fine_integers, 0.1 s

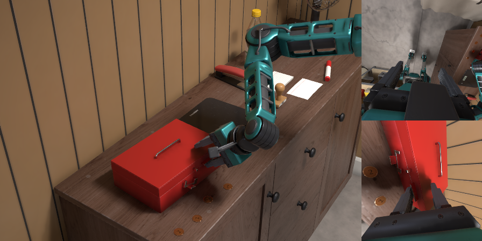R 359 -538 79, -7 -76 -64, -6 -64 76, 46. L 409 -23 407, 0 0 -100, 0 -100 0, 94. Camera 1205 24 853, -66 -50 -55, -59 81 -2
35914,-53832,7858,22692,-1016,-507,4643,40942,-2267,40720,31404,27,3,9400

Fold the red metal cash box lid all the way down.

35931,-53657,7894,22697,-1159,-445,4643,40941,-2256,40723,31404,27,2,9400
